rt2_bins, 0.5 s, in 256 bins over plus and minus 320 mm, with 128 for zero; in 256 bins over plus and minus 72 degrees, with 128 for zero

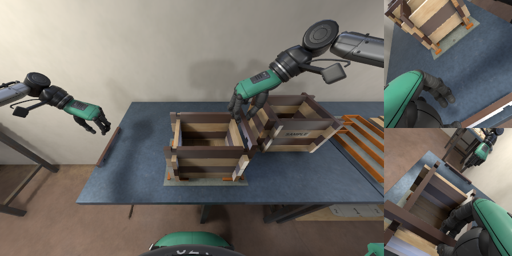R 418 -154 243, 0 -1 -100, 4 100 -1, 9, tips 15 34 124, 24 57 125, 6 58 125, -10 40 62, -20 38 55. L 481 385 112, 0 1 -100, -1 100 1, 28, tips 15 -25 124, 23 -68 125, 6 -69 125, -10 -40 66, -21 -39 60. Base. Head 0 41. Camera 115 0 503, 70 0 -71, 0 -100 0

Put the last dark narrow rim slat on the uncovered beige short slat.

0 127 130 119 131 130 128 255 128 128 128 128 128 128 128 128 128 128 128 128 128 128 128 130 129 103 128 129 128 181 128 128 128 128 128 128 128 128 128 128 128 128 128 128 128 128 128 128 128 128
